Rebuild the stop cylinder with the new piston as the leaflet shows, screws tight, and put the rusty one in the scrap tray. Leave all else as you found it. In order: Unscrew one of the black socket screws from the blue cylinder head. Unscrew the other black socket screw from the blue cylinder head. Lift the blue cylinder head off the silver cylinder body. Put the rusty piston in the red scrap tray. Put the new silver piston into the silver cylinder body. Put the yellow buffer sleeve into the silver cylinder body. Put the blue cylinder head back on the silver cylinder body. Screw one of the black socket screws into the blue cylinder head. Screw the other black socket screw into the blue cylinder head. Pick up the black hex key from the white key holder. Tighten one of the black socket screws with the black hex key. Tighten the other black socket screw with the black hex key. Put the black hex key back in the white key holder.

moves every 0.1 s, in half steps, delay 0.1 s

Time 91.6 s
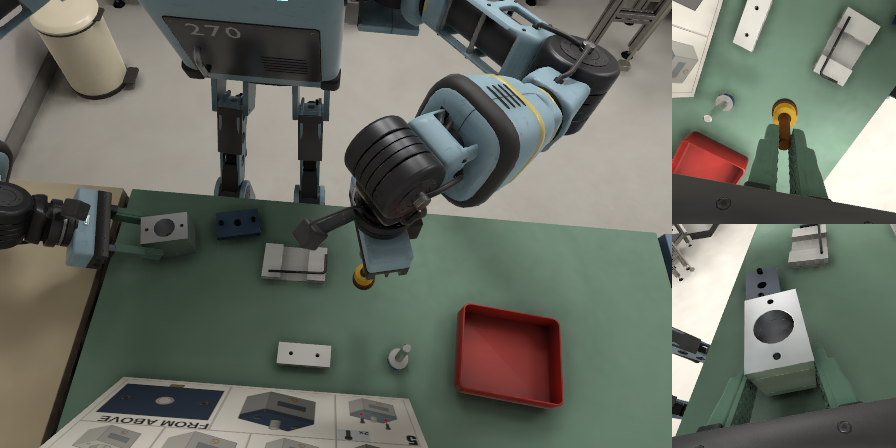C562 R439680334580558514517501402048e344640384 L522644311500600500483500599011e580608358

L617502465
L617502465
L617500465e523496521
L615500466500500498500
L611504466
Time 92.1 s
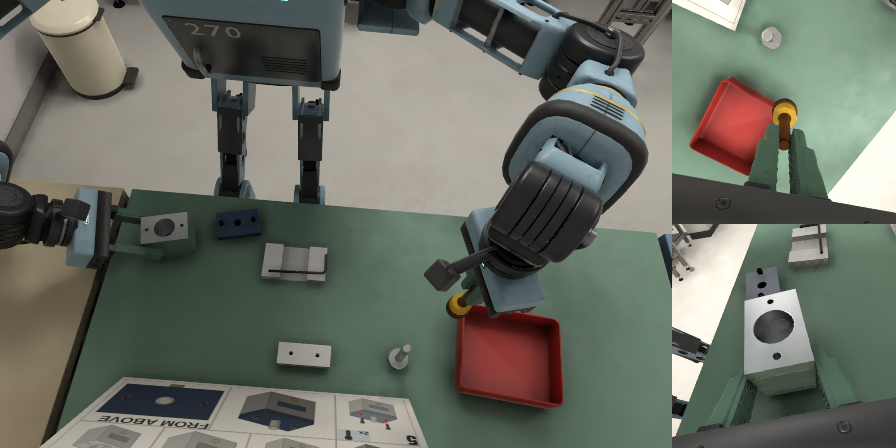C562 R439680334580558514517501401048e344640384 L554644300500600500483500598011e589609366

L595520472
L573534479
L539540487
L510536494
L498522498
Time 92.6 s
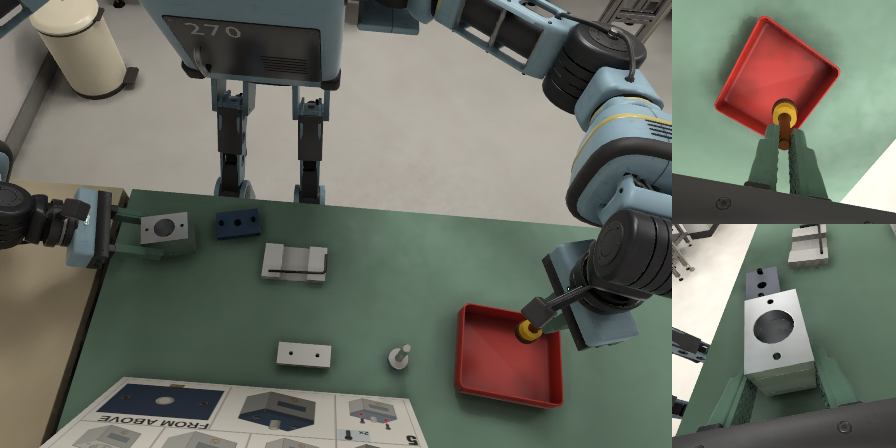C562 R439680334580558514517501402048e344640384 L577650294500600500483500598011e591612368

hold
hold
hold
hold
L489506486
L477514475
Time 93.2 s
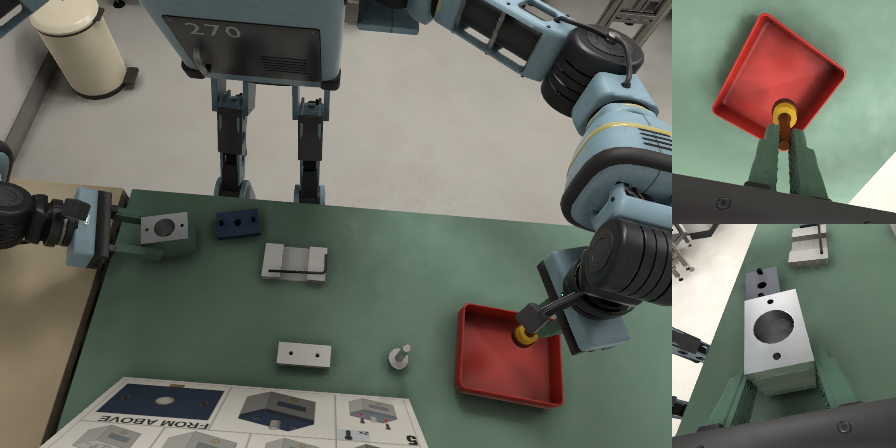C562 R439680334580558514517501401048e344640384 L577653293500600500482500598011e592613368

L479532477
L490546488e492512490
L498546496e500512498
L498534500500502500500
L500522500
